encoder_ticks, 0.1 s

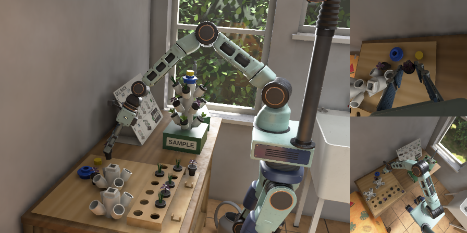R joints 10 52 22 90 0 16 -17, 688 132 113, 39 30 -87, 33 -93 -17, 39. Torso joints 438. Base. Camera 131 1395 790, 20 -91 -36, -97 -23 5
2166,2642,2303,3066,2047,2234,1855,39,438,0,0,2048

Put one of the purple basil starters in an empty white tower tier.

2179,2670,2337,3007,2087,2328,1879,36,438,0,0,2048
